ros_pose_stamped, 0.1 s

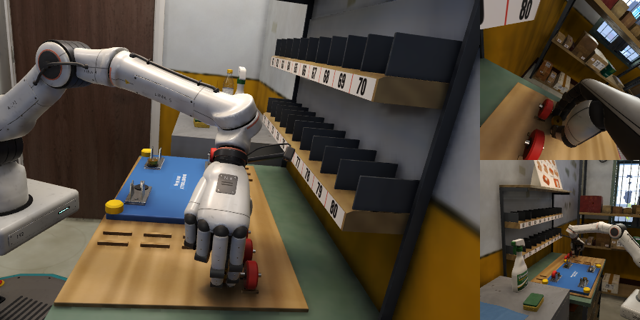R 777 -173 33, -1 1 -100, 18 -98 -1, 20, tips 21 44 177, 34 84 178, 9 85 178, -14 57 89, -30 56 80. Base. Camera 888 -692 423, -20 93 -31, 96 24 12
pose: {position: {x: 0.7766, y: -0.1731, z: 0.0327}, orientation: {x: -0.996, y: -0.090, z: 0.005, w: 0.004}}
gripper: {position: 0.0197}
thumb: {thumb_x: 0.0212, thumb_y: 0.0437, thumb_z: 0.1769}
index: {index_x: 0.0336, index_y: 0.0842, index_z: 0.1779}
middle: {middle_x: 0.0088, middle_y: 0.0853, middle_z: 0.1783}
ring: {ring_x: -0.0137, ring_y: 0.0569, ring_z: 0.0890}
little: {little_x: -0.0296, little_y: 0.0559, little_z: 0.0802}
base: {forward: 0.0000, left: 0.0000, turn_left: 0.000}

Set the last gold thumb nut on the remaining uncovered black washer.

pose: {position: {x: 0.7532, y: -0.1658, z: 0.0506}, orientation: {x: -0.998, y: -0.056, z: 0.004, w: 0.000}}
gripper: {position: 0.0050}
thumb: {thumb_x: 0.0232, thumb_y: 0.0637, thumb_z: 0.1709}
index: {index_x: 0.0326, index_y: 0.0752, index_z: 0.1750}
middle: {middle_x: 0.0088, middle_y: 0.0754, middle_z: 0.1743}
ring: {ring_x: -0.0137, ring_y: 0.0569, ring_z: 0.0850}
little: {little_x: -0.0287, little_y: 0.0567, little_z: 0.0771}
base: {forward: -0.0001, left: 0.0000, turn_left: 0.000}
